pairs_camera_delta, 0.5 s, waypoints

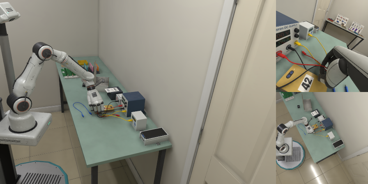R -288 161 1731, 11 85 52, 40 44 -80, 0, tips 24 58 155, 27 75 157, 10 62 93, -14 59 83, -31 58 75. Base. Camera 962, 9 -89 -44

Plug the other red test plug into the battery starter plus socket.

position x=-12 y=+2 z=-6 thumb thumb_x=+0 thumb_y=+2 thumb_z=-2 index index_x=+0 index_y=-2 index_z=-1 middle middle_x=+0 middle_y=-1 middle_z=+3 ring ring_x=+0 ring_y=+0 ring_z=+3 little little_x=+1 little_y=-1 little_z=+2 | base forward=+0 left=+0 turn_left=+0.0
